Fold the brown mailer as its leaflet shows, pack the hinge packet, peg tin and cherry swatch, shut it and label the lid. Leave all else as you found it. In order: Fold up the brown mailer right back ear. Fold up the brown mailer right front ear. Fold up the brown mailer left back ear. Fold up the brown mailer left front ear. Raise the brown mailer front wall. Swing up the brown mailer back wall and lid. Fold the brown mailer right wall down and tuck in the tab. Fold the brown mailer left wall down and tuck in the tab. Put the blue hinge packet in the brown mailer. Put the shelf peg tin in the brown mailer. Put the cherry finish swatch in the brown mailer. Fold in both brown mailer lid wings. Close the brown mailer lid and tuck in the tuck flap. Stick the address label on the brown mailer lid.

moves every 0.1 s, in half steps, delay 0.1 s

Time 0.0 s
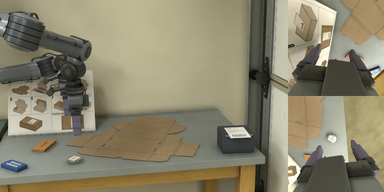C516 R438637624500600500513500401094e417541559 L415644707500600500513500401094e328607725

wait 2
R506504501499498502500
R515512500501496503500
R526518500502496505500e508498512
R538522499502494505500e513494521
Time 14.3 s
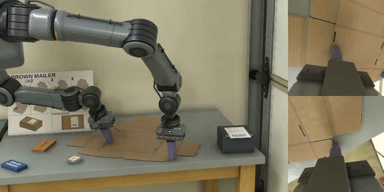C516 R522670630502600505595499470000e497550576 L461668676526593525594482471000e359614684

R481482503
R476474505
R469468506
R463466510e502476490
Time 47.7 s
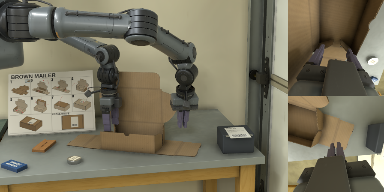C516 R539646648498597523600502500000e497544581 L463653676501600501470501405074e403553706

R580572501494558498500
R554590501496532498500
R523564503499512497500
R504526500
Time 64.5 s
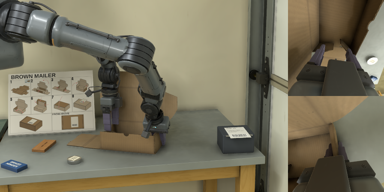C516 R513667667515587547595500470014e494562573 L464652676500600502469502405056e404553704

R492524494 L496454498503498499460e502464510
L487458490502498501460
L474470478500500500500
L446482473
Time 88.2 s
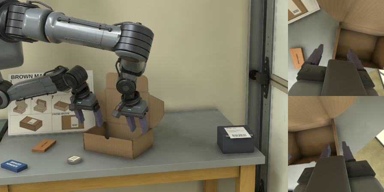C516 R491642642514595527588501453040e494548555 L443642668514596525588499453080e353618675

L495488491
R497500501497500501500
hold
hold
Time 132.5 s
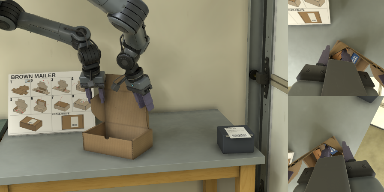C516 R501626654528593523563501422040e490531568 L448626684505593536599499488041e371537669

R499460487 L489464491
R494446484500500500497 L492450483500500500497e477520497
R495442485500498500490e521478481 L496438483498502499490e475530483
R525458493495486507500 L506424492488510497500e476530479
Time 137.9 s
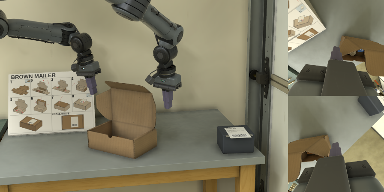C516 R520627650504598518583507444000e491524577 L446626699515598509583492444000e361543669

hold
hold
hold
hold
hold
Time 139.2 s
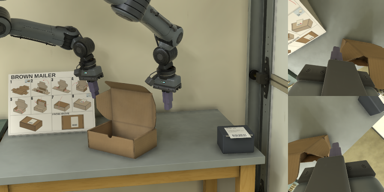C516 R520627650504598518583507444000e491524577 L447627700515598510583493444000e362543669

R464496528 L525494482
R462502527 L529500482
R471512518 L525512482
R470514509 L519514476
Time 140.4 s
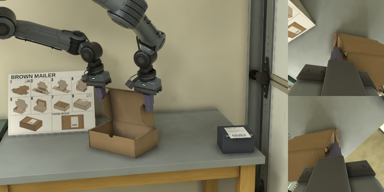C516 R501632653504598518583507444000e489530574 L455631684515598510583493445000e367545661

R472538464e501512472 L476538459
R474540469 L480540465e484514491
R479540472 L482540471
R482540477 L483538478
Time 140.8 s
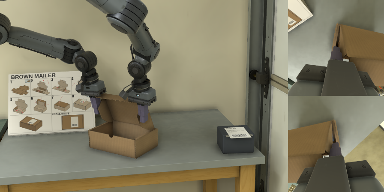C516 R496640646504598518583507444000e488533569 L450640677516598510583493444000e363549659

R486538481 L486536481
R493534486 L488534486
R497532488 L491532492
R499528491 L489530495493500491500
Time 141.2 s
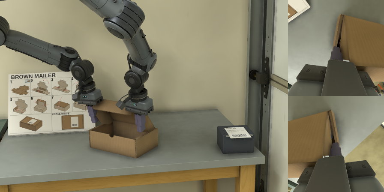C516 R494647642504598519583507444000e486536568 L447647673516598510583493444000e362550657

R501520492 L490522498486500481500
L487522501489500485500
L492522499
L494516498
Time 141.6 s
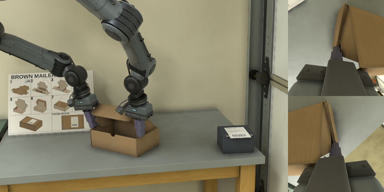C516 R494650641504598519583507444000e485537568 L446651673526596504581480445000e357552657

hold
hold
hold
L493516497
R503498497 L491516496
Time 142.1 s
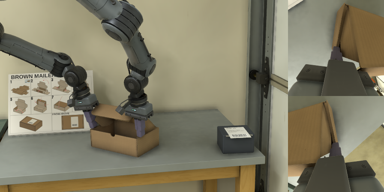C516 R494650641504598519583507444000e485537568 L446651673526596504581480445000e357552657

R512484488
R522466479
R527440472
R524418475
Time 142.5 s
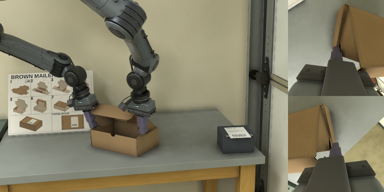C516 R498642638504598518583507444000e490533562 L446651673526596504581480445000e356553657

R514404493e537454468
R501406509499494497540e531458487
R480432516497466486540e520470500
R464462513496438472540e511480505
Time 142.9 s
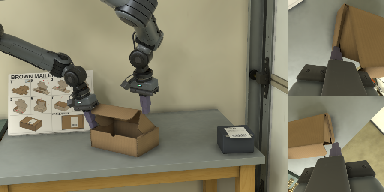C516 R498623638507598519588502453000e496525557 L446651673527596504581480445000e356553657

R455476514497424466540e508484508
R454478515497422466540e509484510
R455482518496422464532
R455488524496422464500
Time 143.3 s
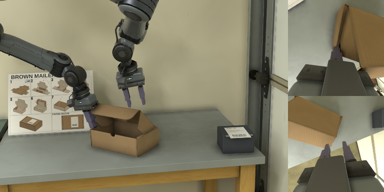C516 R489618642521595525597476510056e498522559 L446651673527596504581480445000e356553657

R452498527497422466500
R453504528497422466500
R455506529498422464500e501484533
R457506530497426466500
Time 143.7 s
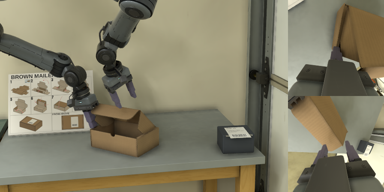C516 R478618649527589537566455561059e498520565 L446651673527596504581480445000e356553657

R475504518498454480500
hold
hold
hold
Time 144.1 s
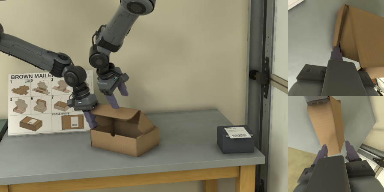C516 R475619651527587542548450573059e498518568 L446651673527596504581480445000e356553657

R499502497500500500500
hold
hold
R498500499
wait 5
R497500497
hold
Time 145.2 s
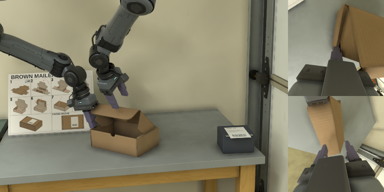C516 R475619651527587542547450573059e498518568 L446651673527596504581480445000e356553657

R500502496
hold
hold
R497532497
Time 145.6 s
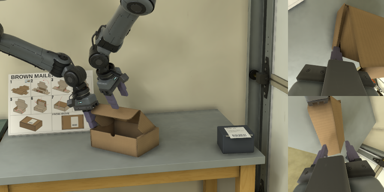C516 R475619651527587542547450573059e498518568 L446651673527596504581480445000e356553657

R497560497
R498560499
R503542508
R508534512
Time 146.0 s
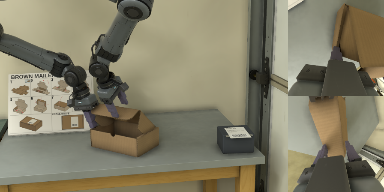C516 R475629651527587542548450573059e494523570 L446651673526596504581480445000e356553657

R510530513
R513528516e486508522 L492516494
R513530516
R510536513
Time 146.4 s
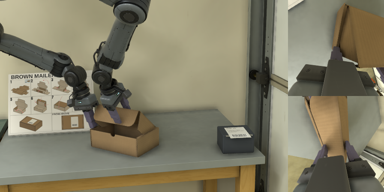C516 R478635655527587542548450573059e491526575 L446651673526596504581480445000e356552657

R501542503
R498536499
R498530495
R496522494
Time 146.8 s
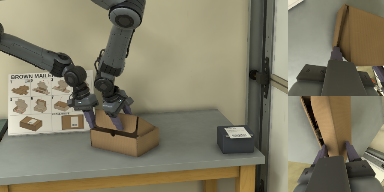C516 R478643656527587542548450572060e487530576 L446651673526596504581480445000e356552657

R495514491
R490506483
R482504471
R478508465
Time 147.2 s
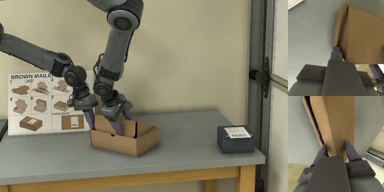C516 R477645654528586542548450572060e488531575 L446651673526596504581480445000e356553657

R477516468
R482530477e490512502
R488542488e482518512
R492546492e477522514
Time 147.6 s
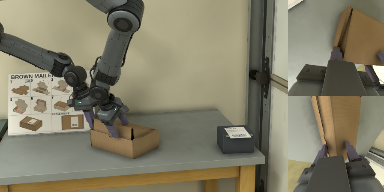C516 R474648649528586542547449572058e487532574 L446651673526596504581480445000e356553657

R491558492
R493502497500500500500 L493502497500500500500
R493502497
hold
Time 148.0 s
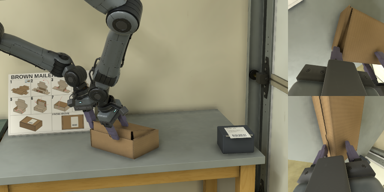C516 R474648649529587540547450573059e486533575 L445651673526596503581480445000e356553657

hold
hold
R496490494501510503500
R491486485501518503500
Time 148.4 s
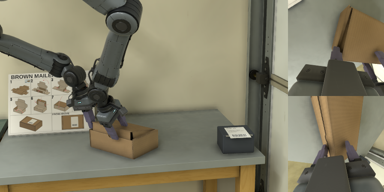C516 R474648649529586541548450572059e486533574 L445651673526596503581480445000e356553657

R488494482499514502500
R489506485
R494518493
R495528496
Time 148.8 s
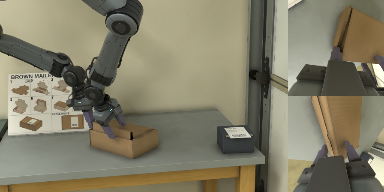C516 R472648646531587539555450568059e486534572 L445651673526596503581480445000e356553657

R498532499e481512514
R500530500e481512514
R499522502e485510509
R498518499500500500500e489508506
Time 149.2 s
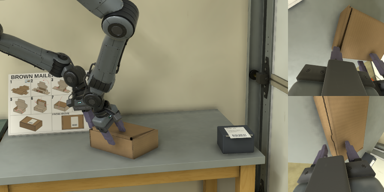C516 R471653646532586539554450567060e483536574 L445651673526596504581480445000e356552657

R499520497
R497520497
hold
hold
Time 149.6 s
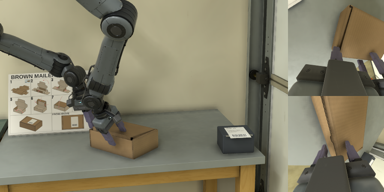C516 R472653647533585541554447566061e482536575 L445651673526596503581480445000e356552657

R497500497 L500474500
R497480497 L500442500
R498450499 L500414500501502498500
R500424500499502506500 L505398498500502496540
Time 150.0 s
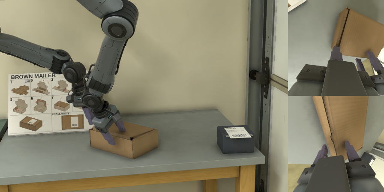C516 R471650646532586540554449567059e486534573 L445642672526596503581480445000e350554659

R502408494504518521500e548458453 L511394489502506490540
R508396486509534536534e550456432 L518394479503508484540e471508503
R518394479512542542500e547454416 L521396470502510481540e478506500
R528396470514542545500e540450411 L525394467502510481540e488506493
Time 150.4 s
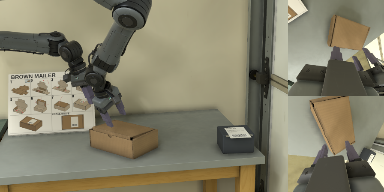C516 R472629644522589539573458554059e496524559 L448619669536593503576473441006e344556659

R532398466514542545500 L524398464503510482540e497506488
R535400465512544544500 L526398463502510481540e506504485
R535400465512544544500 L525396463502510481540e513504484
R536398465514542545500 L525396463502510481538e521502485
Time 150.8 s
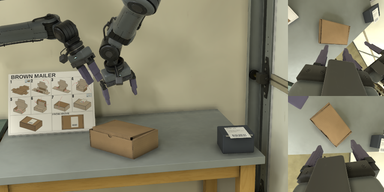C516 R479607637506590543596482523093e502512539 L453596662549587502567464435064e345557656

R535398465514542545500 L525398463503510482500
R534398467514542545500 L526398465503510482500
R536398467514542545500 L524398464502510481500
R536398465514542545500 L523404466501510483500e536480517
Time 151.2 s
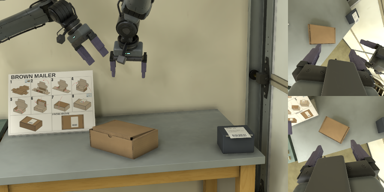C516 R487584629492584553598515490093e502498520 L458573654561579500556457429094e352556652

R536398467514542545500 L515442480502506490500e522480531
R535404474513538540500 L504482495e506490516
R521442481507522525500
R507480494502508510500
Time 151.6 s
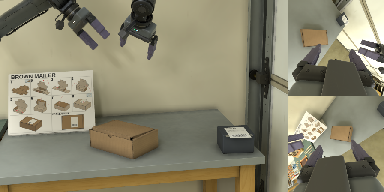C516 R494563622485575564583545466093e498486507 L461563650566575498550454427094e355554656

hold
R500502500
B500501500
B505508500
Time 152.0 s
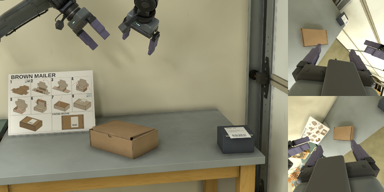C516 R495562622484575564581547465093e498486507 L461563650566575498550454427094e354554656

L499500502 B514520501
B522532501
B526537501
B524534501
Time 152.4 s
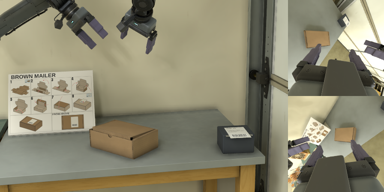C516 R491562634484575565581547466093e493486521 L457563661566575498551454427094e350554670

B516523501
B506509501
hold
hold
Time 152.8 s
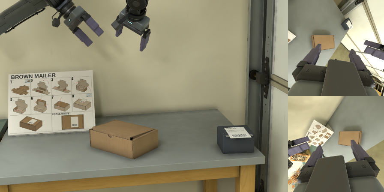C516 R487562644484575564581547466093e491486528 L453563672566575498551454427094e347554677

hold
hold
hold
hold
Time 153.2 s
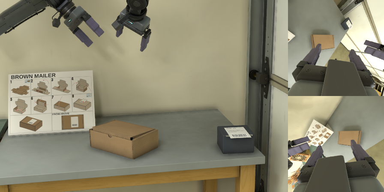C516 R488562643484575564581547466093e491486528 L454563671566575498551454427094e347554677

R500504500 L500504500
R500512500e500514500 L500514500e500514500
R500522500e500524500 L500524500e502524501
R500530500e500532500 L500530500e502532501
R500536500e500536500 L500534500e500536500
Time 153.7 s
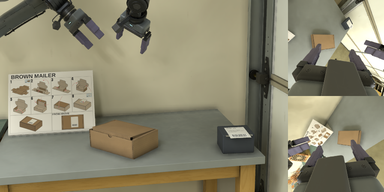C516 R488566644484575564581547466093e491491528 L454567671566575498551454427094e347558677

R498546499e500542500 L500544500e496542498
R500550500e501544503 L500552500e492544499
R502548501e501542503 L500548500e494544499
R500544500e500542500 L498544499e496544498
